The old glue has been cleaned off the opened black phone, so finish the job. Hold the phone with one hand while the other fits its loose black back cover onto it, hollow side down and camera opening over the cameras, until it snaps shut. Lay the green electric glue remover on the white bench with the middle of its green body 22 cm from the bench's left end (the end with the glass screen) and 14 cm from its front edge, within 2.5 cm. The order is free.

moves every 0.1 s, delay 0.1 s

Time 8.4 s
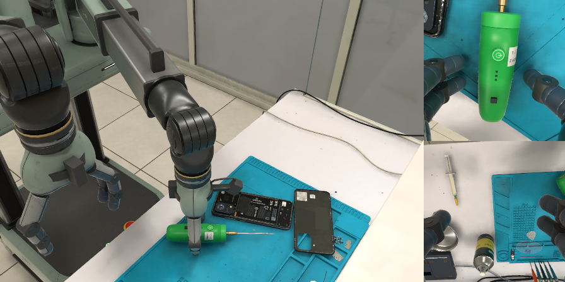C541 R455613336500600500562500578088t500447646i512552647m488552647e440559355 L493658365500600500503500400058t500538645i512463647m488463647e482597388

L500500501
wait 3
Lt500488500i500512500m500512500
hold
Lt500488500i500512500m500512500
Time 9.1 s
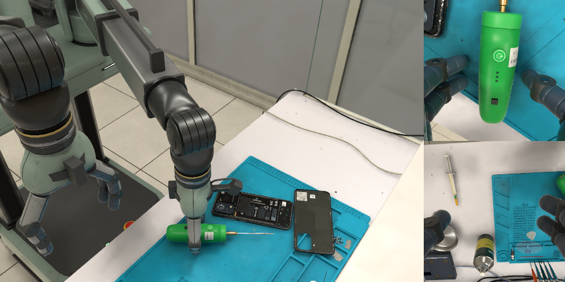C541 R455613336500600500562500578088t500447646i512552647m488552647e440559355 L493658365500600500503500400047t500532646i512468647m488468647e482597388

Lt500488500i500512500m500512500
Lt500496499i500503499m500503499
Lt500492497i500505498m500505498
Lt500486494i500509496m500509496
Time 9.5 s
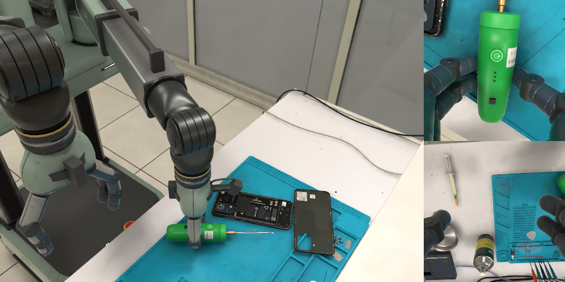C541 R455613336500600500562500578088t500447646i512552647m488552647e440559355 L493658365500600500503500400030t500524646i512477647m488477647e482597388

Lm500511497
R500499501 Lt500485495i500512497m500513497
hold
Lm500513496
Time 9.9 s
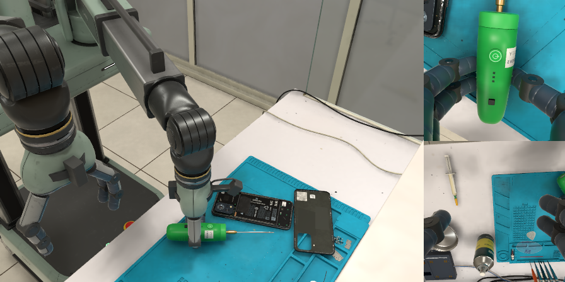C541 R455613336500600500562500578088t500447646i512552647m488552647e440559355 L493658365500600500503500400028t500523645i512478646m488477646e482597388

hold
hold
L504483505
L509468510500501500500
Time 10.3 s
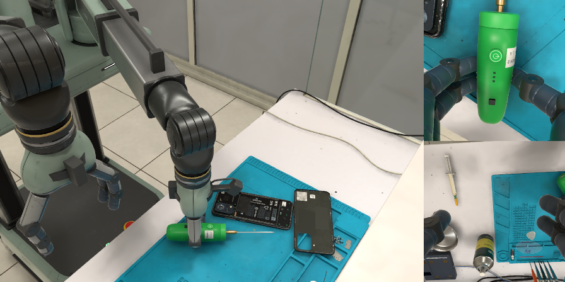C541 R455613336500600500562500578088t500447646i512552647m488552647e440559355 L493658365500600500503500400028t500523645i512478646m488478646e482597388

L517460520500506500500
L525462529500511500500
L533471538500516500500
L539478544500518500500
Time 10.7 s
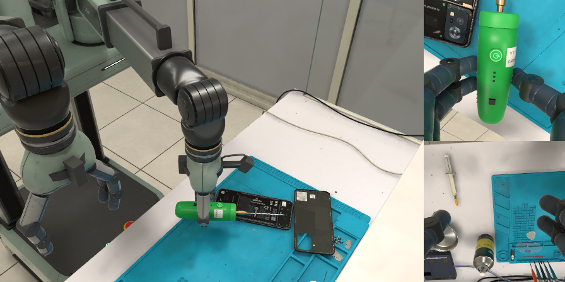C541 R455613336500600500562500578088t500447646i512552647m488552647e440559355 L499647372500600500496500400028t500523645i512478646m488478646e485589392

L543487549500519500500
L546492552500519500500
L547496553500519500500
L547499554500518500500
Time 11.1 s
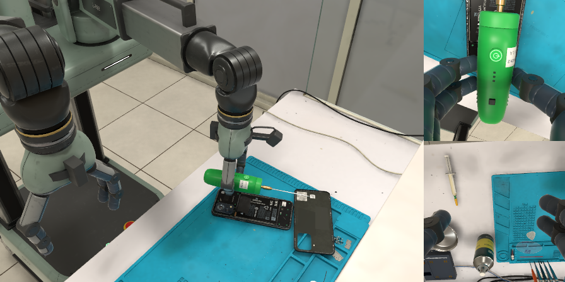C541 R455613336500600500562500578088t500447646i512552647m488552647e440559355 L512643387500600500476500403028t500523645i512478646m488478646e496584405

L547500554500518499500
L547500554501518499500
L547500554501518499500
L547501553501518500500
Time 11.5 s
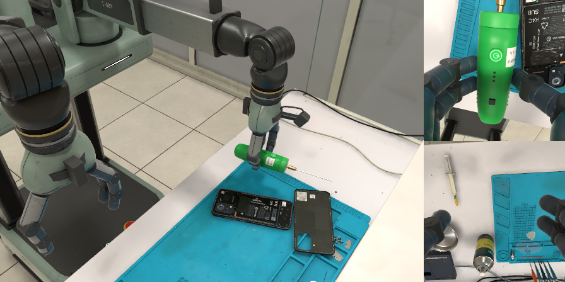C541 R455613336500600500562500578088t500447646i512552647m488552647e440559355 L527643404500600500457500410028t500523645i512478646m488478646e508585420

L546504553500518500500
L544507551500516500500
L541514547500512500500
L537520542
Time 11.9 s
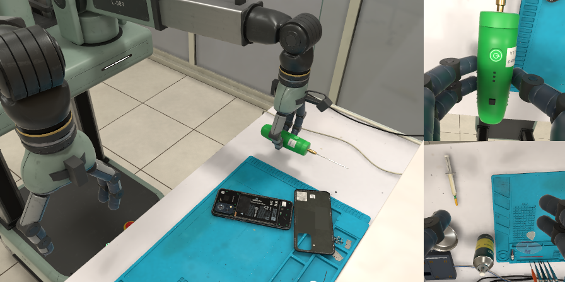C541 R455613336500600500562500578088t500447646i512552647m488552647e440559355 L542645420500600500441500419028t500523645i512478646m488478646e521586434

L529525534
L521528525
L513527516
L508524509
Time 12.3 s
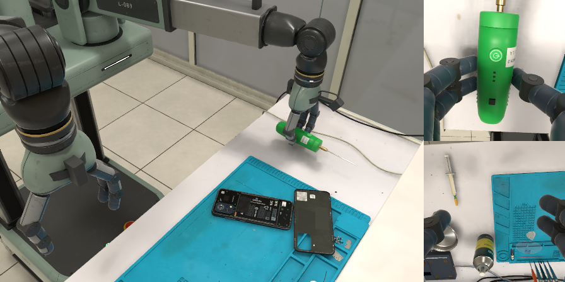C541 R455613336500600500562500578088t500447646i512552647m488552647e440559355 L551653430499600500438500422028t500523645i512478646m488478646e530592443

L504516505
hold
hold
hold
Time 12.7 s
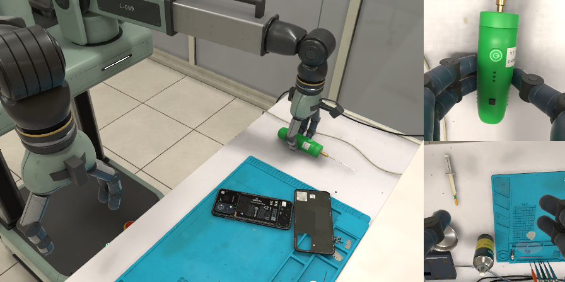C541 R455613336500600500562500578088t500447646i512552647m488552647e440559355 L553659432500600500438500422028t500523645i512478646m488478646e531597445

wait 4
L499499499
hold
hold
hold
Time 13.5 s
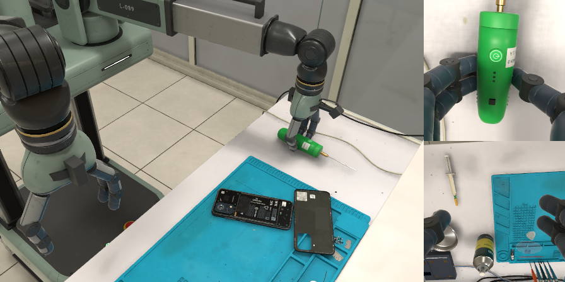C541 R455613336500600500562500578088t500447646i512552647m488552647e440559355 L552659432500600500438500422028t500523645i512478646m488478646e531598445

hold
L500500500t500492498i500506498m500506498
Lt500501500i500501500m500501500
Lt500502500i500498500m500498500
Lt500504500i500496500m500496500
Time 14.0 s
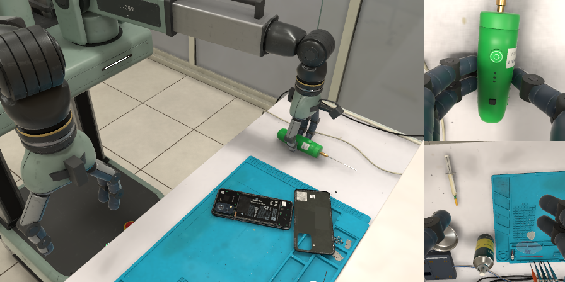C541 R455613336500600500562500578088t500447646i512552647m488552647e440559355 L552659432500600500438500422029t500524645i512478646m488477646e531598445

Lt500505500i500493500m500493500
Lt500505500
Lt500503500m500497500
Lm500499500
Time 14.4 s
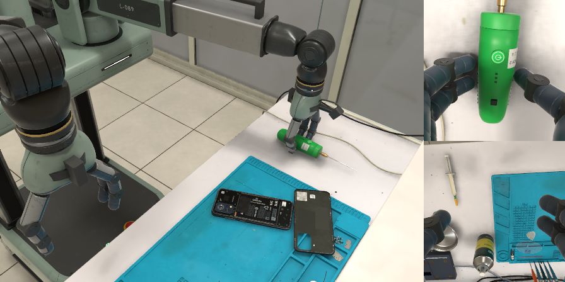C541 R455613336500600500562500578088t500447646i512552647m488552647e440559355 L552659432500600500438500422041t500529645i512472647m488472647e531598445

hold
hold
L500484497t500512500i500488500m500488500
L500470491500499499500t500519500i500481500m500481500
L501464479498497496500
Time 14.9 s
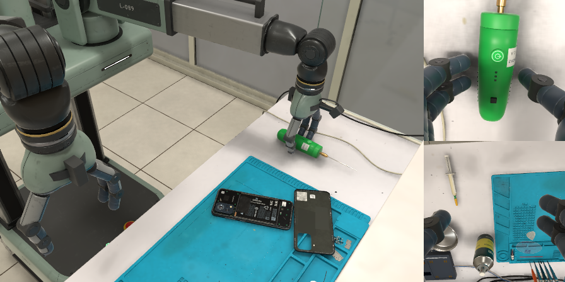C541 R455613336500600500562500578088t500447646i512552647m488552647e440559355 L553657431500600500438500422054t500536646i512465647m488465647e531597445

L501467466496493492500
L501474453495490489500
L501480444494489487500
L502485439493488486500
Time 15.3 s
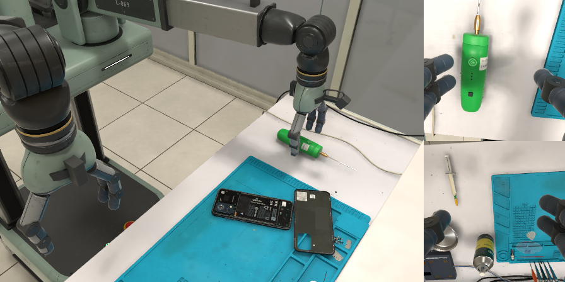C541 R455613336500600500562500578088t500447646i512552647m488552647e440559355 L553647420508600497444502417080t500549645i512452647m488452647e528589438

L502490437493488486500
L502497437493489487500
L502503438493490488500
L502509439494491489500
